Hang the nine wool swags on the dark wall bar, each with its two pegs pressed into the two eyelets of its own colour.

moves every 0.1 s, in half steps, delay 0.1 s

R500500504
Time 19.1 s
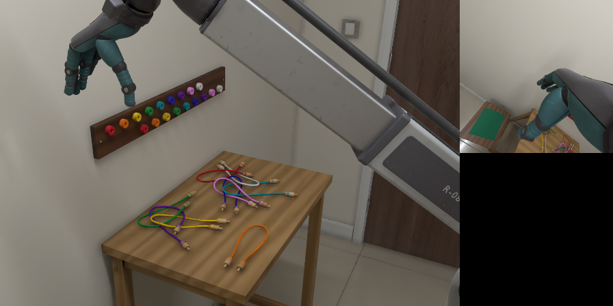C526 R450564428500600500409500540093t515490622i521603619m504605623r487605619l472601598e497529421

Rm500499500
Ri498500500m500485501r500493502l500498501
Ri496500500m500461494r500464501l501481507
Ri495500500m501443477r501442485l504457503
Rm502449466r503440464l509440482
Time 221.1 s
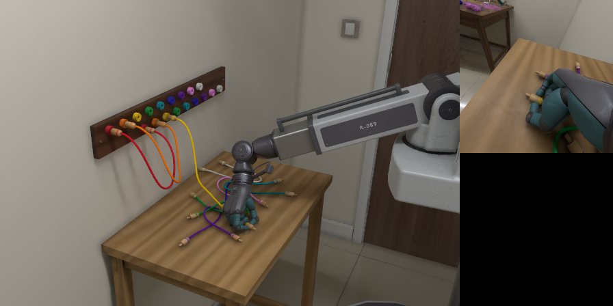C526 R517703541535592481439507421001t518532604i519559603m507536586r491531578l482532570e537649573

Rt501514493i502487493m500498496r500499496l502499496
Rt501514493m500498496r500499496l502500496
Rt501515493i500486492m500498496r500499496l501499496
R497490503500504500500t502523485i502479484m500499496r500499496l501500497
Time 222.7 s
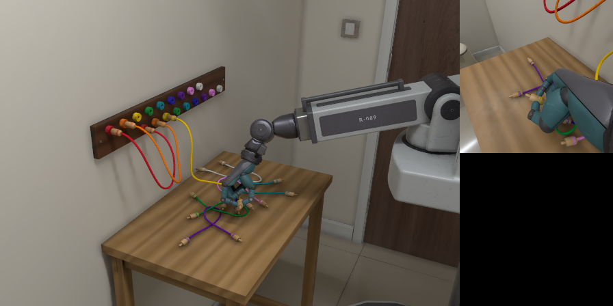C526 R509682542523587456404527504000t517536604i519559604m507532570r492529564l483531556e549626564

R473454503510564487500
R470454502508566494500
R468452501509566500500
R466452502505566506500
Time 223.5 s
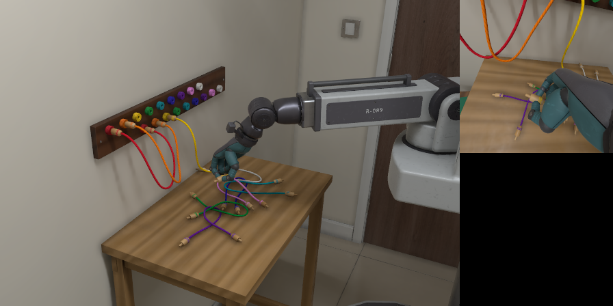C526 R495663542484589457441527576000t517536604i519559604m507532570r492529564l483531556e548612548

R451446504494556505500
R448444506495558502500
R443442506496558500500
R439440505496556500500
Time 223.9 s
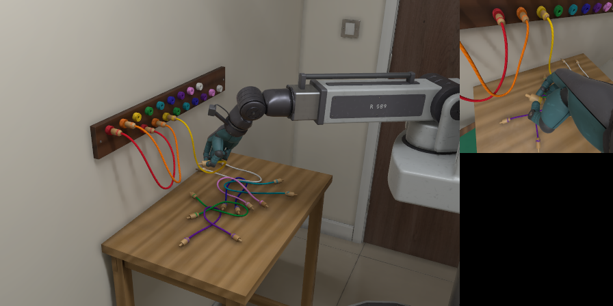C526 R485651542463586464475528593000t517536604i519559604m507532570r492529564l483531556e538604540

R434438505495554502500
R432438509495552502500
R427440513496550502500
R425444514496544502500
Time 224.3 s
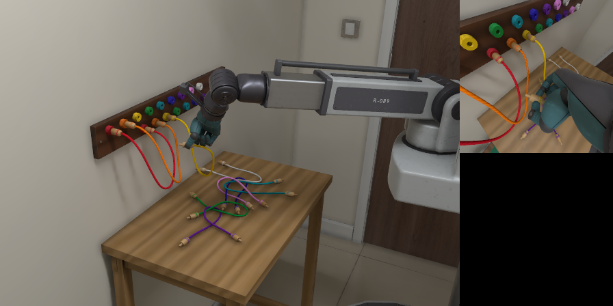C526 R471638544451585478512531594000t517536604i519559604m507532570r492529564l483531556e520592533

R428450515497538503500
R436460518497530503500
R443472519498522501500
R453484517498512501500
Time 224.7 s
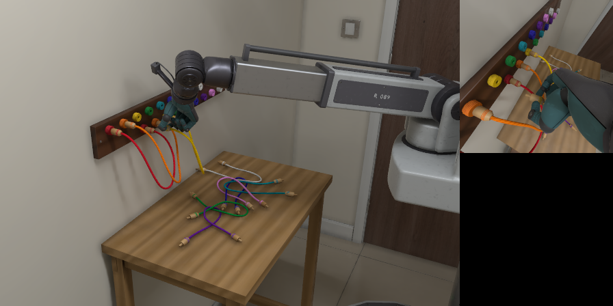C526 R456628547446583491538534586000t517536604i519559604m507532570r492529564l483531556e500583531

R463490514
R479496512
R493498508501500502500t504524481i506476480m500500499
Rt504521485i505479484m500499498r500499497l500500499
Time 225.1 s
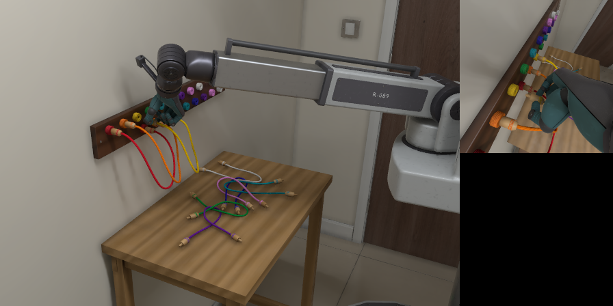C526 R448625550445583494542534584000t517536604i519559604m507532570r492529564l483531556e491580533

Rt503516489i504483489
Rt502514491i503485491r499500498
Ri503485490m500501501r499500500l501500501
hold
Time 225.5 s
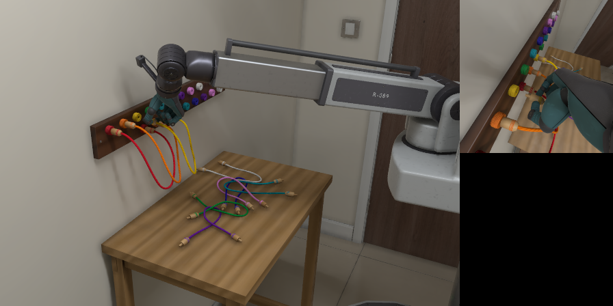C526 R448625550445583494542534584000t517536604i519560604m507531568r492528562l483531555e491581533

hold
hold
hold
R488498508503502507500
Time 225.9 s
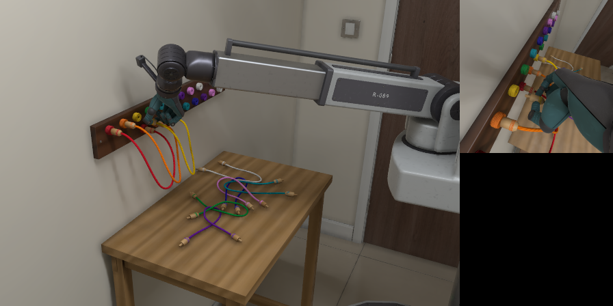C526 R448625550444583494542534584000t517536604i520559604m507532569r492528563l483531555e491581533

R479496512506504513500
R479496512505504511500
R486498508
R491500509
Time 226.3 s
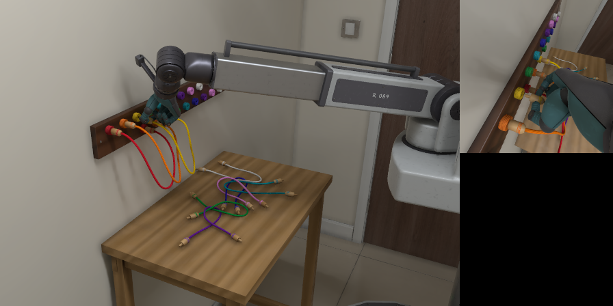C526 R445624551439580498542534584000t517536604i520559604m507532569r492528563l483531555e490582532

R493500508
R492500506
R494500505
Rt504517489i503482487r500501500l501500502
